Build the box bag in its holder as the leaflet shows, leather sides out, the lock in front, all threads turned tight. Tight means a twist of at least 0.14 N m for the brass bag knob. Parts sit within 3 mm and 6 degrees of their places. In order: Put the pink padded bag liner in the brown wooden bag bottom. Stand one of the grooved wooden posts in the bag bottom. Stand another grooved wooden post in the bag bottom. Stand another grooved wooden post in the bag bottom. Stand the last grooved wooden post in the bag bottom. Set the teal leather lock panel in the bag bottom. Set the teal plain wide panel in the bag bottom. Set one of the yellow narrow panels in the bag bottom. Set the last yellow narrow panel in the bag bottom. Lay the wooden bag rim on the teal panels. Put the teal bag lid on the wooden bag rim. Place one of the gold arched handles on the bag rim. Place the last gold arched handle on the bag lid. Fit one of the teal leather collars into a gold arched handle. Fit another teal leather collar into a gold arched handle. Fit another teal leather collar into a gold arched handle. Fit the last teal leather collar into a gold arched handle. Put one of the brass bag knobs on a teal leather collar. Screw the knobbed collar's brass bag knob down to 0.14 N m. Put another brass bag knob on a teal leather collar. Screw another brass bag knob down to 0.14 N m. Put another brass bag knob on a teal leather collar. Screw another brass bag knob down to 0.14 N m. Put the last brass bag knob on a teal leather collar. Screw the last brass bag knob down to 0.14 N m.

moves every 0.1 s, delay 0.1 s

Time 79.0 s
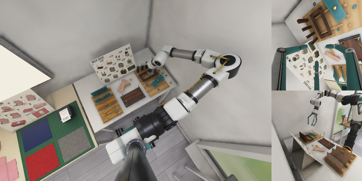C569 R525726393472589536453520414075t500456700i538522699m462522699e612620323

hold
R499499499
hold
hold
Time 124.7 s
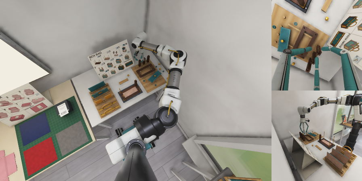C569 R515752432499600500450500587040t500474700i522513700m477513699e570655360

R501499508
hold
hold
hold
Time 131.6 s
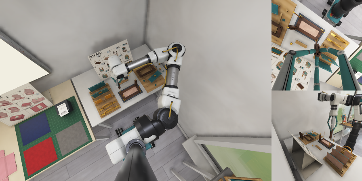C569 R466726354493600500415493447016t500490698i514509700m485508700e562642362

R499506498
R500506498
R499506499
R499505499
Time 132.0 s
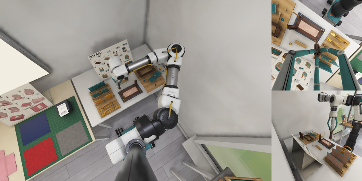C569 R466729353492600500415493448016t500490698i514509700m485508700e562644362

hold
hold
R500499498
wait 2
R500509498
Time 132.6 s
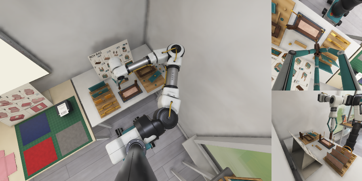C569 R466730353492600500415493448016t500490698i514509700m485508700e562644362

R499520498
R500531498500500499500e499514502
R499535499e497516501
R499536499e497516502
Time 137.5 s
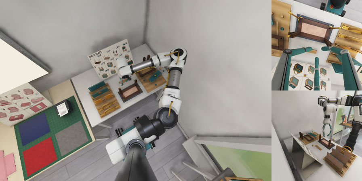C569 R476746368493600502403494478040t500474700i523513699m477513700e570651360

R534502549500525499500e519498493
R534503549500524498500
R533502549500524498500
R533501549500525498500
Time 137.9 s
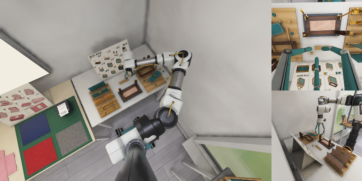C569 R488748385495600503400495506040t500474700i523513699m477513700e577652358

R534501549499525499500
R534501549499525499500
R534501549499524499500e500501500
R534502549500524499500e498502501
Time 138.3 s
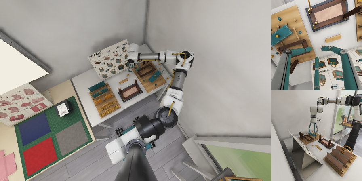C569 R499749402497600502406497534040t500474700i523513699m477513700e579653357

R534502549500524499500e495501502
R534503549500525499500e492503503
R534501549499525499500
R533501549499525499500
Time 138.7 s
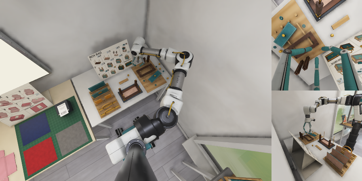C569 R511751419499600502419498559040t500474700i523513699m477513700e578654357

R532501547500524499500
R530501544500522500500
R526501537500518500500
R520500528500514500500
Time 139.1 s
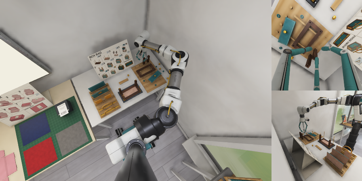C569 R522752435500600500439500579040t500474700i523513699m477513700e572656359

R512499517501509499500
hold
hold
R500498498
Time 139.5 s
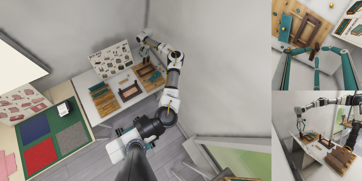C569 R527752443500600500450500586040t500474700i523513699m477513700e567658361

R500498498500500500500
hold
hold
hold
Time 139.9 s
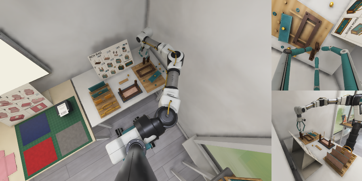C569 R527752443500600500450500587040t500474700i523513699m477513700e567658361

R499507498
R499515498e490506502
R499523498e488509502
R499523498e489513502
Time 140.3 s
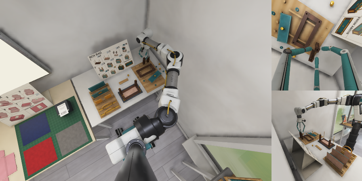C569 R527756443500600500450500587040t500474700i523513699m477513700e566659361

R500520498e491514501
R500516497e492512501
hold
hold
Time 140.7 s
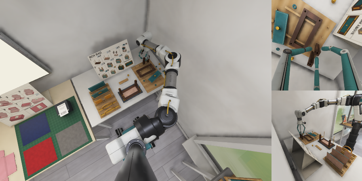C569 R527762443500600500450500587040t500474700i523513699m477513700e564661361

hold
R500499498
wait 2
Rt500509500i490495500m510494500
hold
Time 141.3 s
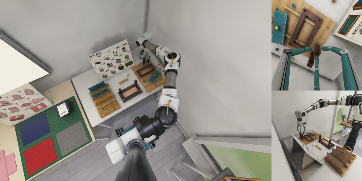C569 R527763443500600500450500587040t500474700i523513699m477513700e563662361

Rt500510500i493496500
Rt500508500
Ri496498500m504499499
Rt500504499i494497499m506498498
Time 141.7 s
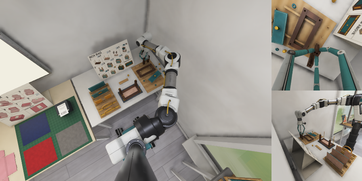C569 R527763443500600500450500587019t500486700i515508700m485508700e563662361

Rt500504498i492497498m508497497
Rt500505498i491497497m509497497
Rm510496497
Rt500505499i489496496m511495497
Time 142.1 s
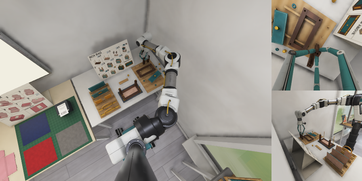C569 R527763443500600500450500587017t500489699i515508700m486508700e563662361

hold
hold
hold
R499487498
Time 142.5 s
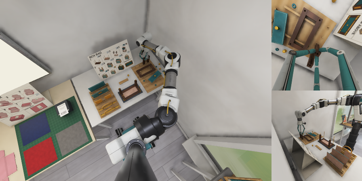C569 R527763443500600500450500587016t500489700i514508700m486508700e563662361

R499476497500501500500
R499466492501507500500
R498466485500513500500
R496473472500519500500
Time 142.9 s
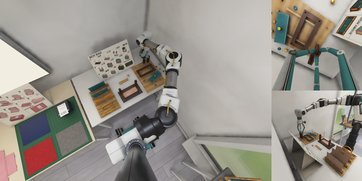C569 R527758442500600500452500588016t500489700i514508700m486508700e566659361

R493480461500522500500
R492484453500523500500
R492482451500524500500e533488487
R492481451499524500500
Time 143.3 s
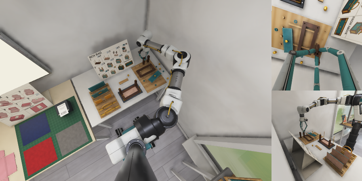C569 R525751432500600501473499596016t500489700i514508700m486508700e577655357

R491479452499524500500
R491479451499524500500
R491479451499524500500
R492480451499524500500
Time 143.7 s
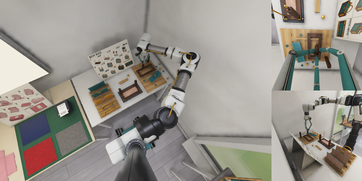C569 R522744417500600501500499600016t500489700i514508700m486508700e587651353

R491479452500524501500
R492479452500524500500
R492479452500524500500
R492480452499524500500e515494489
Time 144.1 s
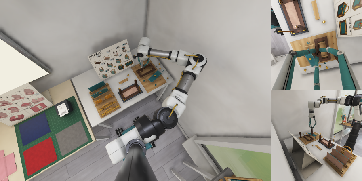C569 R520737401500600501528499596016t500489700i514508700m486508700e594649348

R491480452499524500500
R491480451499524500500
R491480451499524500500
R492479452499524500500
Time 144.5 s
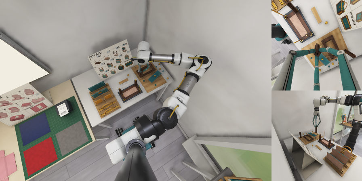C569 R517732385500600501553499585016t500489700i514508700m486508700e599648345

R492480452499524500500
R492483452500524500500
R491487454500523500500
R492493460500520500500
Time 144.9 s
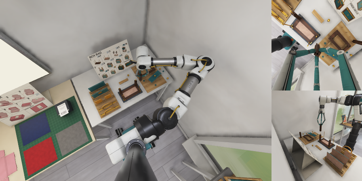C569 R514725370500600501574499567016t500489700i514508700m486508700e601647343

R494498467499516500500
R496501479499510500500
hold
hold
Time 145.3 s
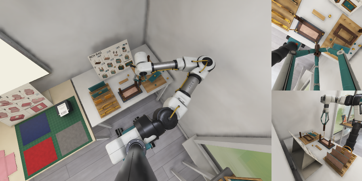C569 R512724359501600501586499551016t500489700i514508700m486508700e602647343

R500499498
hold
hold
hold
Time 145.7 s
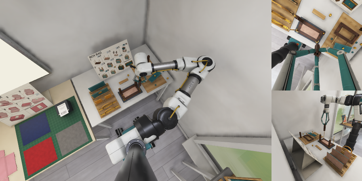C569 R512724358500600500587499550016t500489700i514508700m486508700e602647343

R499501498500499499500
R499503498
R499505498
R500505498
R500506498
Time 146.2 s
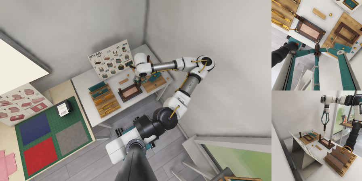C569 R512726358501600500586499550016t500489700i514508700m486508700e601648343

R500506498
R499507499
R499507499
R499506499
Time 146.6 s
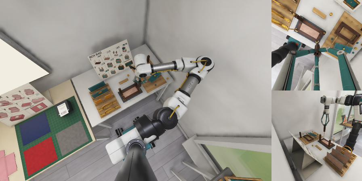C569 R512728358501600500586499551016t500489700i514508700m486508700e601649343

hold
hold
hold
R500501498
R500510498e504500497
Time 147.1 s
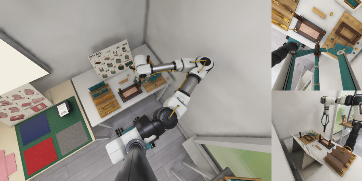C569 R512730358501600500586499551016t500489700i514508700m486508700e601649343

R500520498
R499529499
R499534499
R500536498500500501500
